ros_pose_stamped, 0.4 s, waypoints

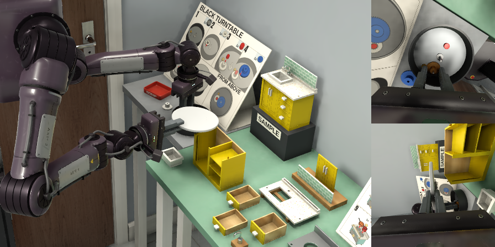R 427 -96 174, 93 34 -11, -10 -4 -99, 7. L 549 155 44, 0 0 -100, -84 -54 0, 26. Base. Camera -81 -1435 1154, 30 77 -56, 94 -35 3
right_pose: {position: {x: 0.4272, y: -0.0962, z: 0.1745}, orientation: {x: -0.611, y: 0.427, z: -0.382, w: 0.546}}
right_gripper: {position: 0.0070}
left_pose: {position: {x: 0.5489, y: 0.1546, z: 0.0441}, orientation: {x: 0.877, y: -0.481, z: 0.002, w: 0.001}}
left_gripper: {position: 0.0263}
base: {forward: 0.0000, left: 0.0000, turn_left: 0.000}

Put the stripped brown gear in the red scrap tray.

right_pose: {position: {x: 0.4273, y: -0.0961, z: 0.1747}, orientation: {x: -0.610, y: 0.427, z: -0.382, w: 0.547}}
right_gripper: {position: 0.0001}
left_pose: {position: {x: 0.5486, y: 0.1542, z: 0.0373}, orientation: {x: 0.877, y: -0.481, z: 0.001, w: 0.001}}
left_gripper: {position: 0.0003}
